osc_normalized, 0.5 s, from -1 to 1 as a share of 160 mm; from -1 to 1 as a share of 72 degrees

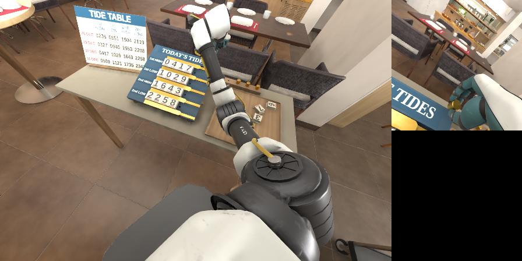R 568 -579 204, 16 -16 -97, 47 -86 22, 13, tips 15 32 124, 24 60 125, 6 60 125, -10 41 57, -22 41 51. Base. Head -40 50. Camera 118 -55 531, 38 -41 -83, -64 -77 9

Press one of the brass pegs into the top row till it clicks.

[0.009, 0.568, -0.202, -0.063, -0.060, -0.194, 1.00, 0.000, 0.000, 0.000, 0.000, 0.000, 0.000, 0.000, 0.000, 0.000, 0.000, 0.000, 0.000, 0.000, 0.000, 0.000, 0.000, 0.000, 0.000, 0.000, 0.000]
